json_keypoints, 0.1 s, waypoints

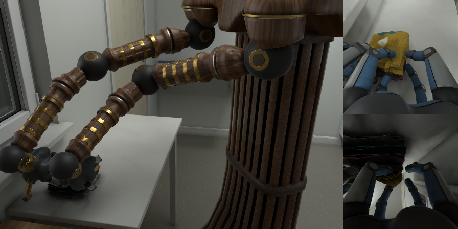R 713 -154 892, -29 -73 -62, 43 -68 60, 43, tips 0 -31 179, 31 0 178, 0 31 178, -31 0 178. L 601 -91 891, -17 -78 -60, -87 -16 46, 43, tips 0 31 179, 31 0 179, 0 -31 179, -31 0 178. Base. Camera 573 926 1521, -28 -88 -38, -95 30 -1
{"right": {"points": [748.2, -66.0, 965.6, 699.7, -132.6, 872.9, 726.9, -175.0, 910.4], "thumb": [0.0, -31.4, 178.5], "index": [30.9, 0.0, 178.5], "middle": [0.2, 31.0, 178.4], "ring": [-31.1, -0.2, 178.5]}, "left": {"points": [620.4, 2.9, 962.7, 572.9, -96.4, 905.4, 628.1, -86.2, 876.6], "thumb": [0.0, 31.3, 178.8], "index": [31.3, 0.2, 178.6], "middle": [0.4, -31.4, 178.7], "ring": [-31.0, 0.0, 178.4]}, "base": [0.0, 0.0, 0.000]}

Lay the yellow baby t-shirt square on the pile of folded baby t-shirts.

{"right": {"points": [748.3, -66.1, 965.9, 699.2, -131.8, 872.4, 727.5, -176.0, 911.4], "thumb": [0.0, -33.1, 178.6], "index": [33.3, 0.0, 178.5], "middle": [0.2, 33.4, 178.4], "ring": [-32.9, -0.2, 178.5]}, "left": {"points": [619.9, 2.3, 963.2, 571.7, -96.9, 905.7, 628.8, -86.1, 876.1], "thumb": [0.0, 33.0, 178.8], "index": [33.1, 0.2, 178.6], "middle": [0.4, -33.2, 178.7], "ring": [-32.8, 0.0, 178.4]}, "base": [0.0, 0.1, 0.001]}
